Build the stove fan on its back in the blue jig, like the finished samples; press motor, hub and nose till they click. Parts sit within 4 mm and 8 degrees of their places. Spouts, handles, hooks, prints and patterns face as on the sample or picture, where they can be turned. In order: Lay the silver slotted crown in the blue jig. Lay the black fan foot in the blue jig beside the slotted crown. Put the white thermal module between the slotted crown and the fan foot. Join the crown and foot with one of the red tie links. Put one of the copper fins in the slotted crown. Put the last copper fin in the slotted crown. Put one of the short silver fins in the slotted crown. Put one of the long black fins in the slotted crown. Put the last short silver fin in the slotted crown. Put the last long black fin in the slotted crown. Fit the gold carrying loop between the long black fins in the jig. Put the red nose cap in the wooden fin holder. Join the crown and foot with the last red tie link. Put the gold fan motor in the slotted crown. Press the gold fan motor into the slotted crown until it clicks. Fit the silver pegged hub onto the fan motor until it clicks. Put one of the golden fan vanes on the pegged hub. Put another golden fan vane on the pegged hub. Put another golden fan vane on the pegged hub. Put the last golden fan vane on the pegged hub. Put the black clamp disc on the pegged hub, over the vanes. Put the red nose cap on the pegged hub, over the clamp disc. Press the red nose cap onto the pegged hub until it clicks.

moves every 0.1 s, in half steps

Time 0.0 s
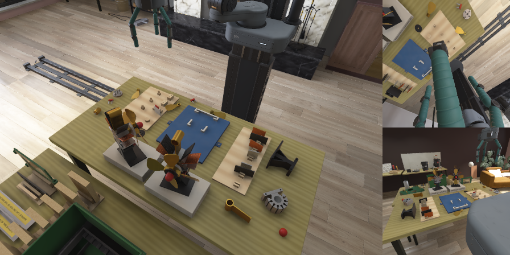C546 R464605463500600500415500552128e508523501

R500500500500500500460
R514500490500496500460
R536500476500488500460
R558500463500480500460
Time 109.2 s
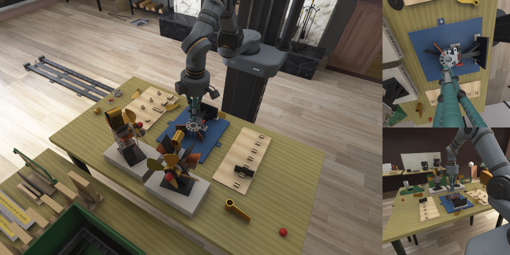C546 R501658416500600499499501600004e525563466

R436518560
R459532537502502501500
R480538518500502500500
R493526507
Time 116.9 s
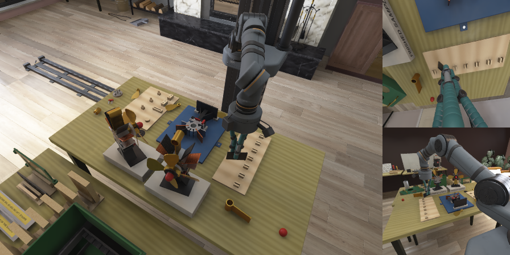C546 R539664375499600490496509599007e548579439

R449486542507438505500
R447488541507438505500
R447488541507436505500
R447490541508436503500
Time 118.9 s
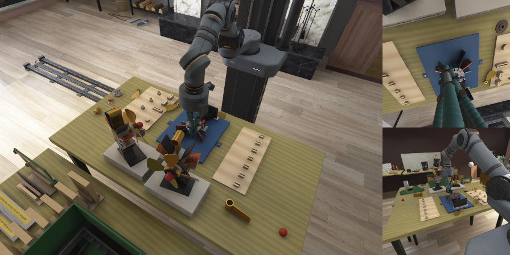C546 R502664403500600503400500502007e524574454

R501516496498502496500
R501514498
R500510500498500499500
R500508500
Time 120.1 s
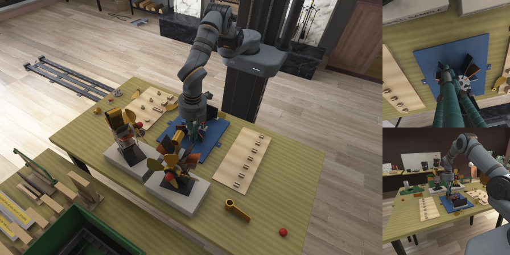C546 R502675403502600501400502502007e522578452

R500518500
R500510500
hold
hold
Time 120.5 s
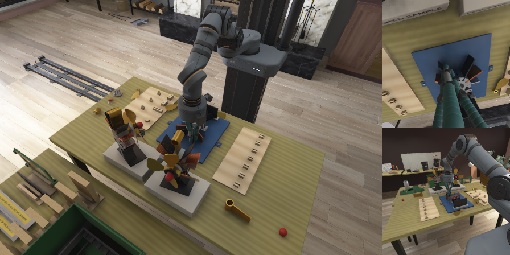C546 R502677403502600501400502502007e522579451

R500500500500500500510
R500500500500500500509
hold
hold
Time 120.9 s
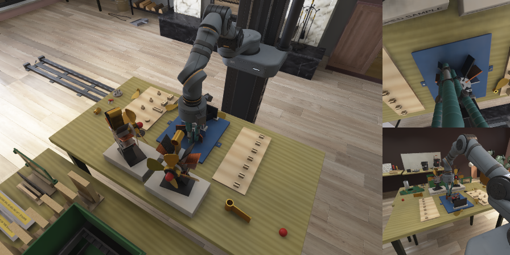C546 R502677403502600501400502502016e522579451

hold
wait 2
R501470498
R505440493498504499500
R515432471493524500500
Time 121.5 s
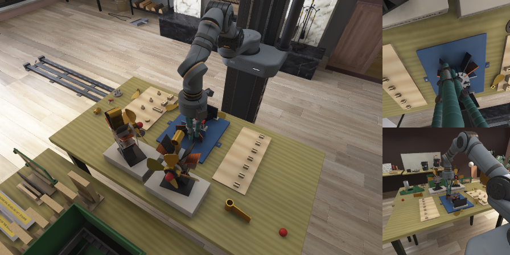C546 R502669401502600500400502506016e523576453

R527442448486544502500e520488502
R535462432483554500500e523494494
R536482428481558499530
R537494426480558498500
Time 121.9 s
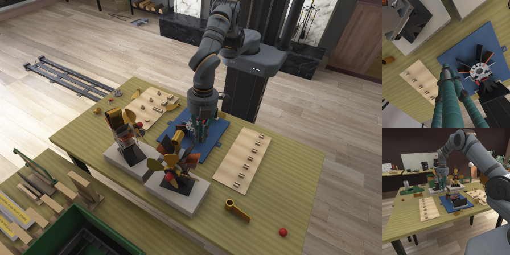C546 R510662387499599487411505545019e528575451

R538496424479558495500
R537496426476558493500
R536496425475558490500
R537496426476556488500
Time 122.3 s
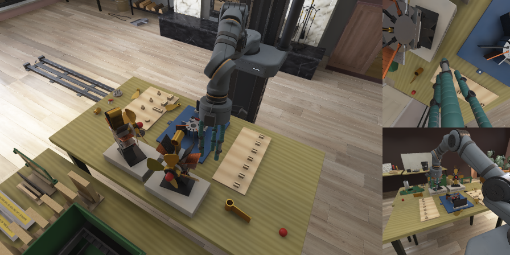C546 R518661370496596471439520577046e535576447

R538496424475556487500
R538498424474554484500
R536500425474554482500
R535504422475554480500
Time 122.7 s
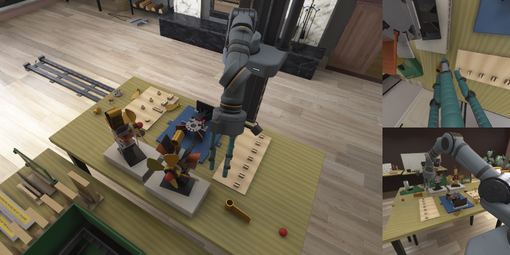C546 R525660356493591459473538588046e542578442

R535512422473552479500
R531526424475546480500
R525540432478538482500
R513550450486522488500
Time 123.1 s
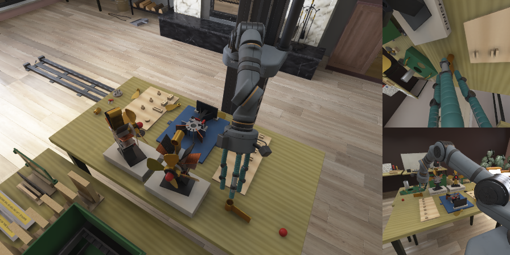C546 R533667339490584446513555583046e548586435

R502550472493508495500
R495532489
R497512498
hold
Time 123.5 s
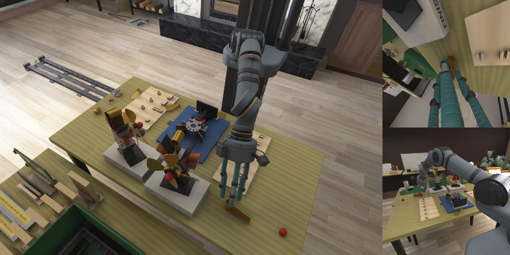C546 R533673336490583445515556581046e549592432

hold
R497512493
R496522485
R495526482
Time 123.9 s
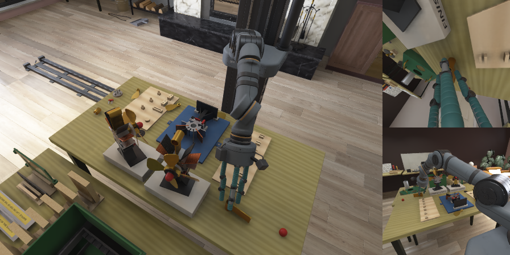C546 R532676334490583445515556582046e548595430

R496522485
R499514492500502500500
R500504497
hold
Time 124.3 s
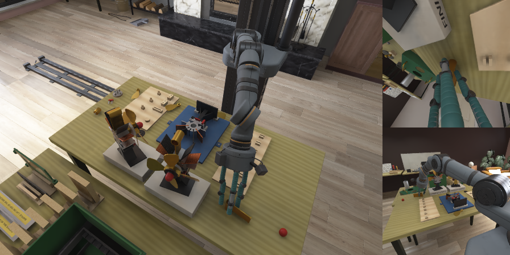C546 R532678332489583445516556581046e549599429

hold
R500500500500500500473
R500502500
R500500500
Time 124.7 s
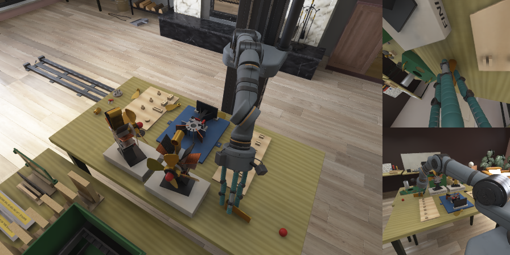C546 R532678333489583445516556581036e549599429

hold
hold
hold
hold
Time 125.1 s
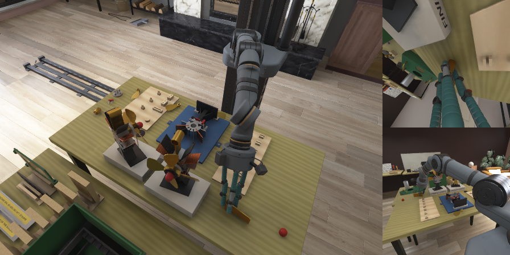C546 R532678333489583445516556582030e549599429

hold
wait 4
R501476506502494501500
R502456511504488501500
R505458528510474502500
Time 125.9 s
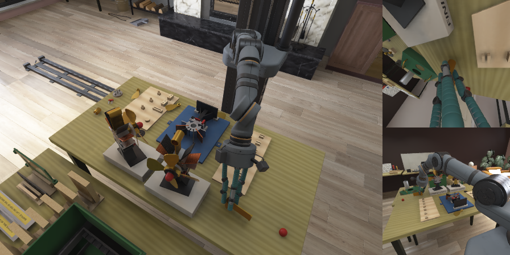C546 R532674334491584446512555583030e548596430

R509474540514462505500
R509486546515454503500
R511492547514452500500
R513494548513450499500
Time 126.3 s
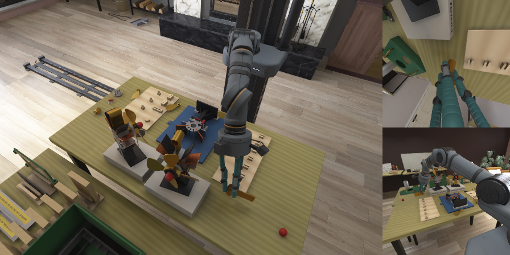C546 R534669343505589454483546587030e542592434

R512498550511450498500
R512500550510450497500
R512500550507450497500
R512500550505450496500
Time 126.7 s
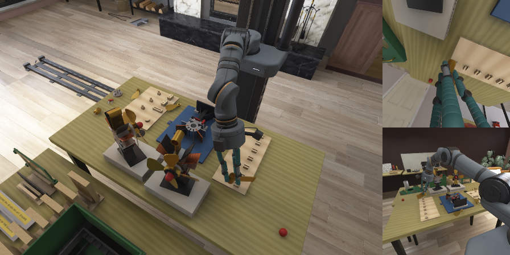C546 R536669353521591464452541577030e536592436

R512500550505450493500
R512502550503450492500
R510504549499450492500
R510504549497450490500
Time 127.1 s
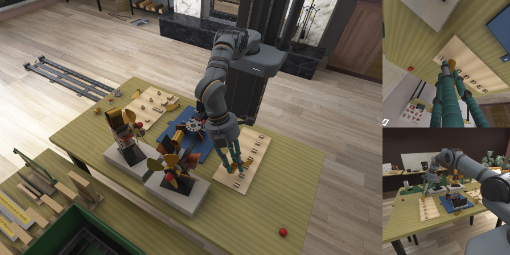C546 R539668364536590476428543554030e530594437

R512506550496450488500
R513510548495452487500
R509514546492458487500
R506522533492468490500
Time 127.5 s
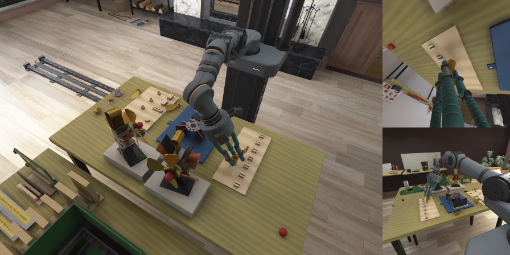C546 R541670374550585486418552524030e525598439

R505528521497480493500
R503522510500490497500
hold
hold
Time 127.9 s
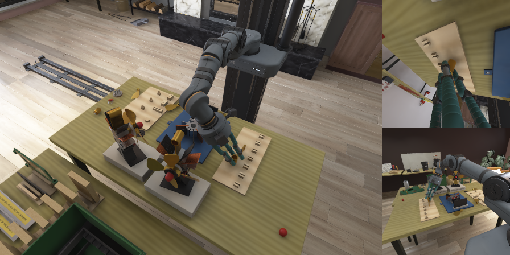C546 R542674377554583490418555515030e523601438

hold
hold
hold
hold
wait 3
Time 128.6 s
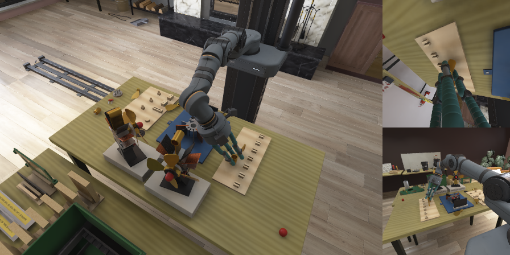C546 R542674377554584490418555516030e523601438

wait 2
R500504500
R499508502
R499510502500500503500
R497510500
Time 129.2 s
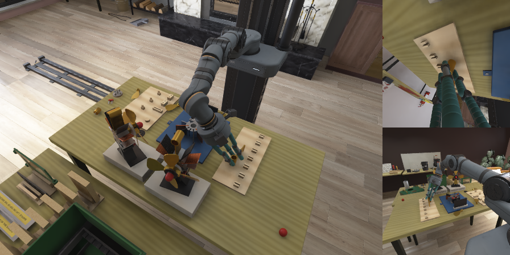C546 R542676377554584490418554516030e523601438

R499506502
hold
hold
R501502498499498502500
